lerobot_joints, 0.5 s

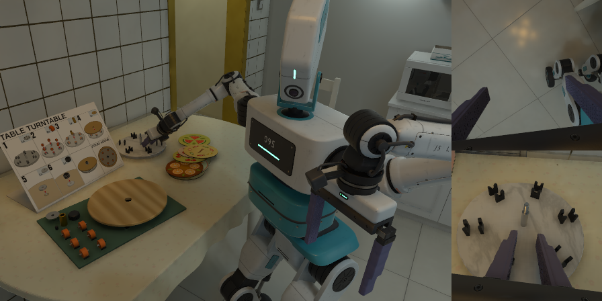R joints 85 114 -116 100 -151 48 96, 245 -789 42, 22 -70 -68, -95 -30 0, 32. L joints 24 127 2 118 134 -97 23, 270 385 342, 0 0 -100, 0 -100 0, 128. Torso joints 307. Base. Camera 711 696 820, -46 -76 -47, -87 50 5
{"right_j1.pos": 84.7, "right_j2.pos": 113.6, "right_j3.pos": -115.8, "right_j4.pos": 100.2, "right_j5.pos": -151.1, "right_j6.pos": 48.2, "right_j7.pos": 95.8, "right_grip.pos": 25, "left_j1.pos": 24.1, "left_j2.pos": 126.6, "left_j3.pos": 1.9, "left_j4.pos": 118.0, "left_j5.pos": 133.7, "left_j6.pos": -97.2, "left_j7.pos": 23.5, "left_grip.pos": 100, "t1.pos": 307.5, "forward.pos": 0.0, "left.pos": 0.0, "turn_left.pos": 0.0}

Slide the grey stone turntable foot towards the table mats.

{"right_j1.pos": 84.3, "right_j2.pos": 109.4, "right_j3.pos": -115.4, "right_j4.pos": 92.3, "right_j5.pos": -147.2, "right_j6.pos": 44.6, "right_j7.pos": 92.9, "right_grip.pos": 25, "left_j1.pos": 24.1, "left_j2.pos": 126.6, "left_j3.pos": 1.9, "left_j4.pos": 118.0, "left_j5.pos": 133.7, "left_j6.pos": -97.2, "left_j7.pos": 23.5, "left_grip.pos": 100, "t1.pos": 307.5, "forward.pos": -0.1, "left.pos": 0.2, "turn_left.pos": 0.0}
